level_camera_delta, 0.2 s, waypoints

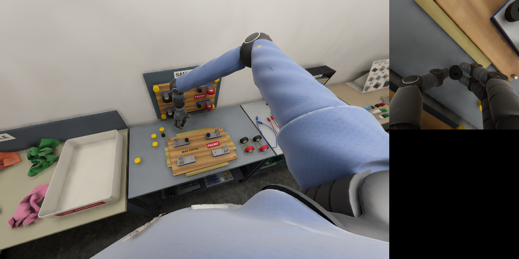R -103 806 667, 0 100 2, -56 1 -83, 17, tips 0 -20 176, 15 19 178, -15 20 178. Camera 863, 0 79 61, 100 0 0

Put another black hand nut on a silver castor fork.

R506481477499470499485t500509496i500493497m500493497
